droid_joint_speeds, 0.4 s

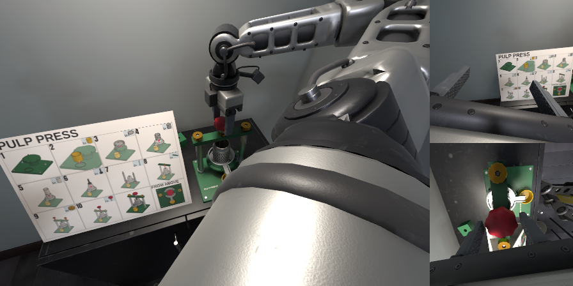R joints 45 105 -53 128 -86 78 148, 277 -407 224, 0 0 -100, -85 53 0, 64. L joints 38 53 -10 138 -110 70 0, 425 150 424, 69 -61 -39, -72 -63 -30, 110. Torso joints 486. Base. Head -57 47. Camera 83 -67 559, 37 -57 -73, -84 -54 0

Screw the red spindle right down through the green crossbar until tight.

[0.09, -0.01, -0.08, 0.02, -0.03, 0.01, -2.05, 0.41, 0.00, 0.00, 0.00, 0.00, 0.00, 0.00, 0.00, 0.00, 0.000, 0.000, 0.000, 0.000, 0.00, 0.00]
